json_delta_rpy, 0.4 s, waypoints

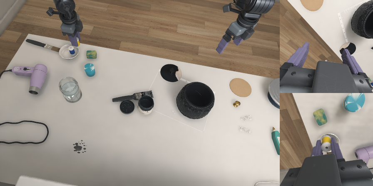R -27 -560 110, 0 0 -100, 76 -65 0, 26. L 391 -21 220, 0 0 -100, 0 -100 0, 94. Base. Camera 659 -675 799, -38 30 -88, 51 86 8

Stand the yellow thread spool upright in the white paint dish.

{"right": {"position": {"x": -49.0, "y": -55.3, "z": -20.4}, "rotation": {"roll": -0.2, "pitch": 0.0, "yaw": 0.0}, "grip": 0.00}, "left": {"position": {"x": 0.1, "y": 0.2, "z": 0.0}}, "base": {"forward": -0.1, "left": -0.2, "turn_left": 0.0}}
